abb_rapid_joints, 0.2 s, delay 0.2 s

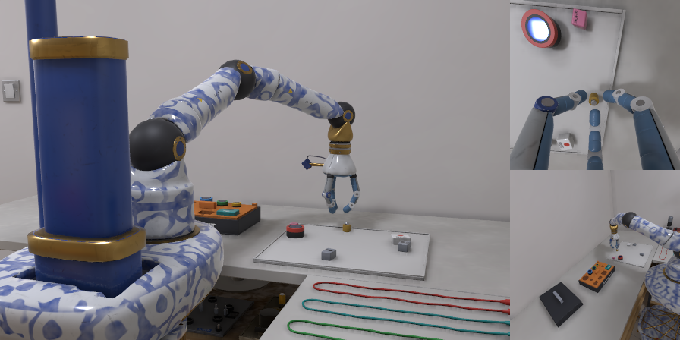R joints 4 63 -46 65 44 70 -22, 589 -258 74, -2 2 -100, 90 -44 -2, 28, tips 0 -22 147, 19 11 146, -19 11 146. Torso joints 527. Base. Camera -862 -522 401, 93 32 -15, 33 -94 -1
MoveAbsJ [3.7,62.8,-46.4,65.1,43.7,70.0,-22.4], vmax, fine, tool0;
g_MoveTo 28.0;
Set_thumb [0.0,-22.0,146.7];
Set_index [19.0,11.0,146.5];
Set_middle [-19.1,10.9,146.4];
Set_torso [527.4];
Set_base [0.0,0.0,0.0];

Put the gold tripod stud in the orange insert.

MoveAbsJ [7.5,65.5,-45.0,62.8,44.4,68.3,-24.0], vmax, fine, tool0;
g_MoveTo 28.5;
Set_thumb [0.0,-21.8,146.5];
Set_index [19.4,11.2,146.6];
Set_middle [-18.9,10.6,146.2];
Set_base [0.2,-0.2,0.0];
